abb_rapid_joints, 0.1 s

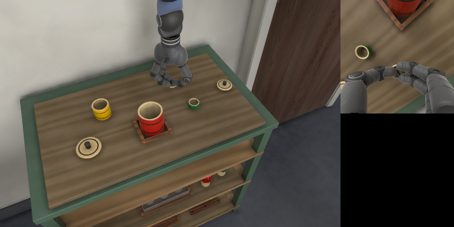R joints 88 54 -105 88 -73 -1 136, 796 -473 64, 1 0 -100, 98 -20 1, 3, tips 0 -15 158, 15 8 159, -15 14 160. Torso joints 783. Base. Camera 667 235 746, 12 -64 -76, -99 -16 -2
MoveAbsJ [88.4,53.8,-105.1,87.8,-73.3,-1.1,135.8], vmax, fine, tool0;
g_MoveTo 3.2;
Set_thumb [0.0,-14.5,158.2];
Set_index [15.2,7.8,158.7];
Set_middle [-15.2,14.5,160.4];
Set_torso [783.2];
Set_base [0.0,0.0,0.0];

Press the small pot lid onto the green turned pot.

MoveAbsJ [88.7,55.7,-105.6,94.5,-73.6,-2.5,135.3], vmax, fine, tool0;
g_MoveTo 0.0;
Set_thumb [0.0,-12.0,156.7];
Set_index [15.2,7.5,158.5];
Set_middle [-15.2,11.4,158.2];
Set_base [0.0,0.2,0.0];
